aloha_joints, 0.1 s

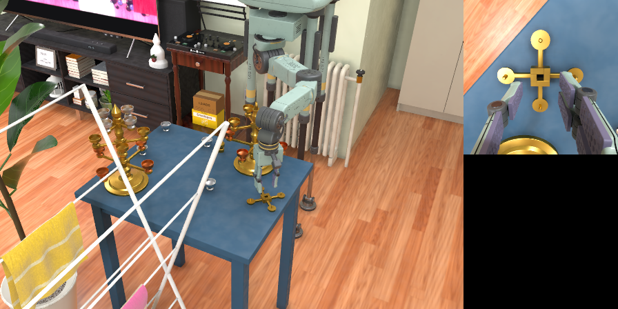R joints -53 97 88 58 85 95 -50, 829 269 71, 0 0 -100, 71 -70 0, 45. Torso joints 616. Base. Camera 2012 763 1044, -73 -39 -56, -47 88 0
[-0.927, 1.697, 1.543, 1.004, 1.478, 1.662, -0.873, 0.37, 0.616, 0.000, 0.000, 0.000]

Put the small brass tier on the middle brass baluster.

[-0.929, 1.685, 1.549, 1.012, 1.485, 1.649, -0.877, 0.37, 0.616, 0.000, 0.000, 0.000]
